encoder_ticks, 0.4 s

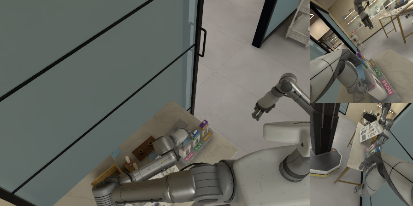R joints 27 37 -23 107 81 -97 -63, 525 -209 211, 1 -3 -100, -36 93 -4, 57, tips 13 14 134, 26 87 136, 7 87 135, -11 43 71. L joints 6 70 -53 129 22 -23 25, 434 233 178, 14 -17 -97, -63 75 -22, 56, tips 12 -12 134, 25 -84 135, 7 -84 135, -11 -47 60. Torso joints 924. Base. Camera -165 361 1438, 57 1 -82, -10 -99 -8
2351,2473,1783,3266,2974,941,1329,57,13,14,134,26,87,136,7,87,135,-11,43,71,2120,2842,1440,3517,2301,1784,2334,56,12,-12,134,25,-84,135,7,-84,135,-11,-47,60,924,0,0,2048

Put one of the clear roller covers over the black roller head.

2351,2473,1783,3266,2974,941,1329,57,12,14,134,26,87,135,7,87,135,-11,44,70,2115,2835,1441,3509,2295,1789,2331,41,12,-26,133,25,-77,134,6,-78,134,-11,-47,60,925,0,0,2048
